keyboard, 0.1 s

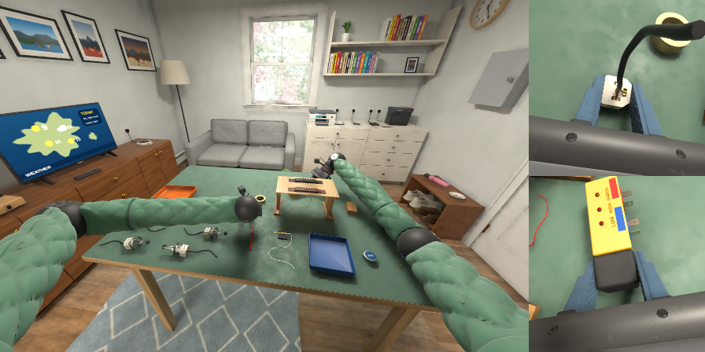R 237 523 804, -70 68 -22, -30 0 95, 41. L -73 528 613, -7 70 71, 100 0 10, 30. Camera 547, 0 49 87, 100 0 0

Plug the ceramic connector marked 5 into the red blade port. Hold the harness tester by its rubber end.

R> r3 x10 L> r7 e1 x10
